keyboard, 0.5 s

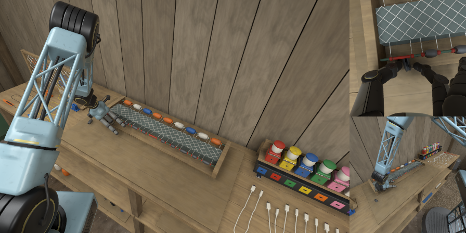R -362 825 902, 22 91 35, 77 6 -64, 28, tips 0 -26 176, 30 125 157, 0 25 178, -30 125 157. Base. Camera 878, 5 65 76, 100 -7 0

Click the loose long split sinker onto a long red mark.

> x15 thumb 0 6 -1 middle 0 -7 -1 ring 0 -2 1
